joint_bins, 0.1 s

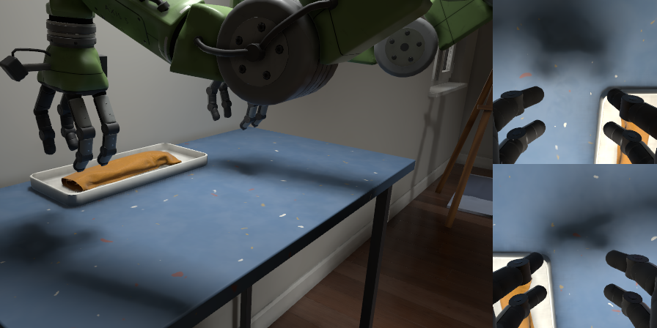R joints -4 -22 60 76 124 141 -40, 469 -175 974, 10 -2 -100, -98 18 -10, 58, tips 18 -37 147, 18 37 147, -18 37 146, -18 -37 147. L joints -2 -4 47 71 127 140 -62, 530 180 975, 10 -2 -99, 98 -17 10, 59, tips 18 38 146, 18 -37 146, -18 -37 146, -18 37 146. Torso joints 809. Base. Camera 41 583 1148, 44 -84 -30, -88 -47 3

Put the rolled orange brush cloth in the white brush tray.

done
